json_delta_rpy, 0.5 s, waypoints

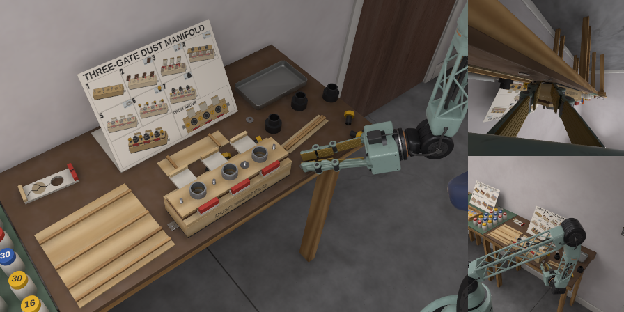R 634 -158 29, 61 72 -34, -77 64 0, 29. Camera 69 573 1117, 50 -40 -77, -61 -79 1

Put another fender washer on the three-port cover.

{"arm": {"position": {"x": -0.4, "y": 0.6, "z": -6.5}, "rotation": {"roll": 0.0, "pitch": 0.9, "yaw": 0.0}}}
